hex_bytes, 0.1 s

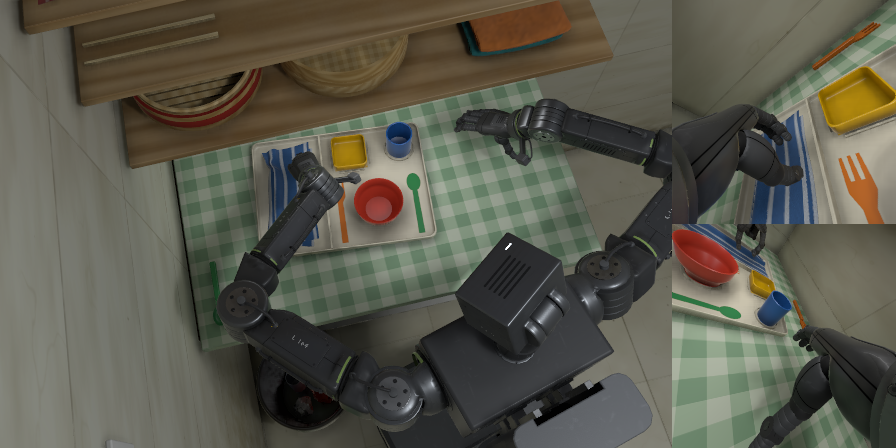R 243 1412 731, -5 100 2, -86 -6 51, 81, tips 13 -30 91, 18 108 91, 3 108 93, -11 109 90, -25 102 74. L -144 1443 678, -4 100 9, 42 10 -90, 35, tips 13 -16 105, 20 -63 106, 5 -66 106, -8 -34 56, -18 -33 50. Base. Camera 2277, -6 93 36, 100 6 0

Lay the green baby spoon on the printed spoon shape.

8008008008008008000008008008008008008008008008008008008008008008006F580E80E7EA7CD694A6E8007E080180082A8018007E3801800800800800800800800800800
